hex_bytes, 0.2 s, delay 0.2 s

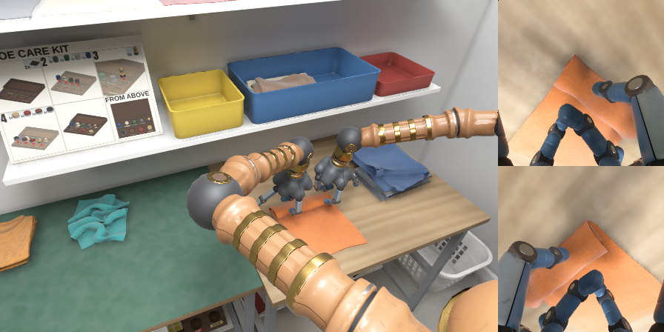R 284 839 863, -11 98 17, 32 20 -92, 50, tips 0 -37 179, 139 0 161, 0 33 179, 22 0 137. L 148 839 814, -2 98 20, -32 -20 93, 50, tips 0 37 179, 139 0 161, 0 -33 179, 22 0 137. Base. Camera 920, 0 64 77, 100 -1 0

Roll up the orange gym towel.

7FE8057F77FA8087FFBDA8008008008008008008008008008008008007FC7F67F68057F97FFBE9800800800800800800800800800800800800800800800
